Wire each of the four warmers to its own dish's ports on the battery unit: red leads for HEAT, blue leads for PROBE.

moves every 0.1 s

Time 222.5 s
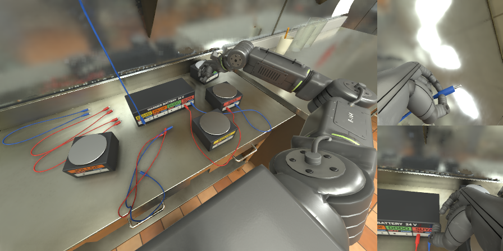C552 R515587383446584493483497598010t515524590i515556591m506537563r492534555l482533550e599560313 L454406321565458564576530443001t515471590i516453592m506463555r492464549l482465544e421496247 E470551

hold
hold
hold
hold
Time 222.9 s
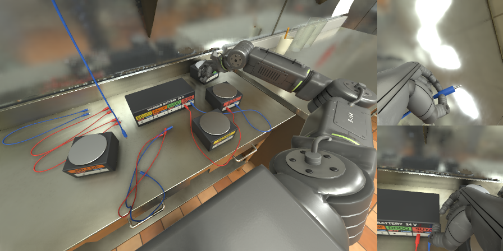C552 R515587383446584493483497598010t515524590i515556591m506537563r492534555l482533550e599560313 L454406321565458564576530443001t515471590i516453592m506463555r492464549l482465544e421496247 E470551

hold
hold
hold
Lt501496499
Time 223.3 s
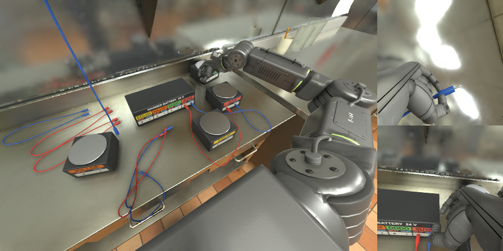C552 R515587383446584493483497598010t515524590i515556591m506537563r492534555l482533550e599560313 L454406321565458564576530443001t515471590i516453592m506463555r492464549l482465544e421496247 E470551

hold
hold
hold
hold
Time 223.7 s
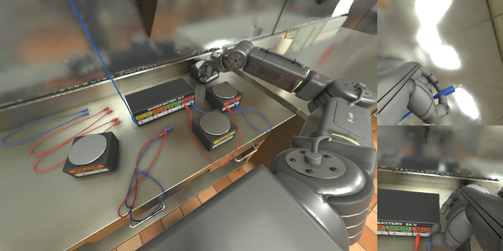C552 R515587383446584493483497598010t515524590i515556591m506537563r492534555l482533550e599560313 L454406321565458564576530443001t515472591i516453592m506463555r492464549l482465544e421496247 E470551

hold
hold
hold
hold
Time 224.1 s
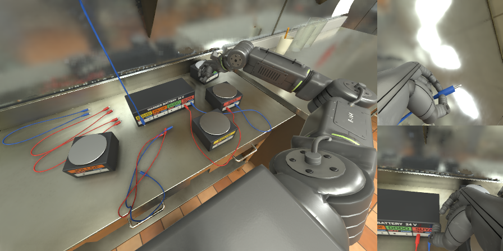C552 R515587383446584493483497598010t515524590i515556591m506537563r492534555l482533550e599560313 L454406321565458564576530443001t515472591i516453592m506463555r492464549l482465544e421496247 E470551

hold
hold
hold
hold
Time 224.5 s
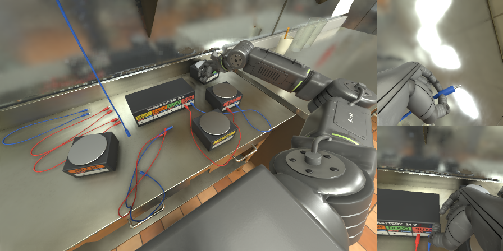C552 R515587383446584493483497598010t515524590i515556591m506537563r492534555l482533550e599560313 L454406321565458564576530443001t515472591i516453592m506463555r492464549l482465544e421496247 E470551

hold
hold
hold
hold
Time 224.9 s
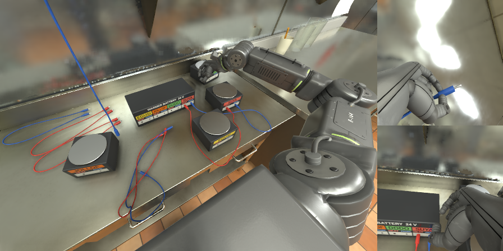C552 R515587383446584493483497598010t515524590i515556591m506537563r492534555l482533550e599560313 L454406321565458564576530443001t515472591i516453592m506463555r492464549l482465544e421496247 E470551

hold
hold
hold
hold
